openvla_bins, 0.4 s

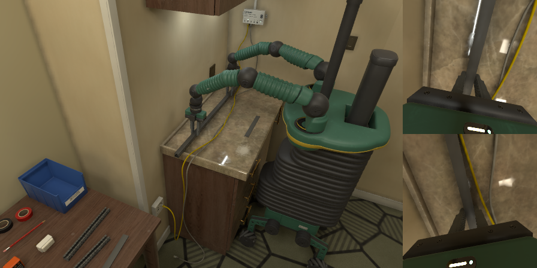R 204 -296 1968, -2 81 59, 90 27 -34, 25. L -34 -10 1560, -3 81 58, 90 27 -34, 25. Base. Camera 999, 1 -80 -60

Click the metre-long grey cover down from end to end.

128 127 128 128 128 128 92 128 127 127 128 128 128 92 128 128 128
